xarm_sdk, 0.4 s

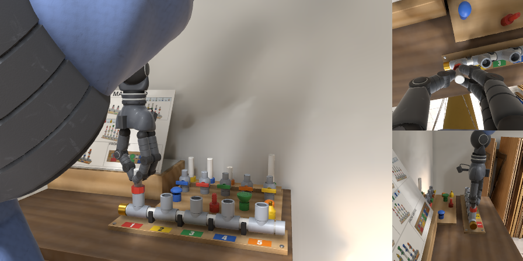R 533 48 953, 0 0 -100, -3 -100 0, 3, tips 0 -14 175, 15 11 177, -15 13 177. Camera -35 -471 1168, 85 51 -14, 51 -86 -1
arm.set_servo_cartesian([533.1, 47.7, 953.2, -179.9, 0.0, -1.6])
arm.set_gripper_position(19)
arm.move_thumb(0.0, -14.1, 175.2)
arm.move_index(15.2, 11.0, 176.5)
arm.move_middle(-15.2, 12.7, 177.1)

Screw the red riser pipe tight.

arm.set_servo_cartesian([535.6, 46.1, 955.1, -180.0, 0.2, -45.9])
arm.set_gripper_position(0)
arm.move_thumb(0.0, 23.6, 149.6)
arm.move_index(15.2, -17.2, 160.9)
arm.move_middle(-15.2, -18.2, 160.3)
